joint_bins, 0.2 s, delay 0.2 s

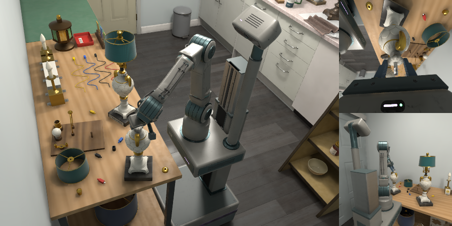R joints -28 4 2 107 -28 85 -57, 415 89 318, 4 -53 -85, 100 7 0, 44. Torso joints 451. Base. Camera 708 940 1204, -34 -66 -67, -91 41 5

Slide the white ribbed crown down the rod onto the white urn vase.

128 129 128 129 128 126 129 98 128 128 128 128
